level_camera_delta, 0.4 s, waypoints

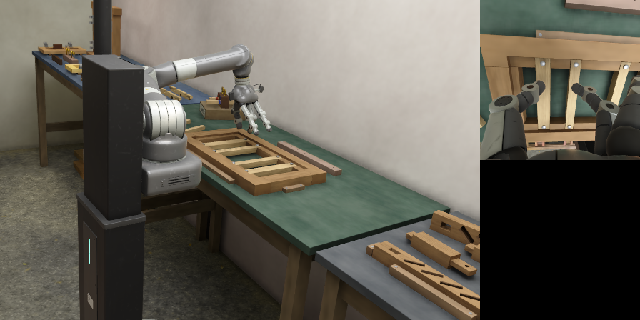R 71 579 1994, 15 99 3, 55 -6 -83, 51, tips 0 -41 177, 30 125 157, 0 33 178, -30 125 157. Base. Camera 1584, 3 34 94, 100 -9 0

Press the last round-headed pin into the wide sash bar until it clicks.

R464473415518499478495t500505500i500500500m500500500r500499500 B500500500
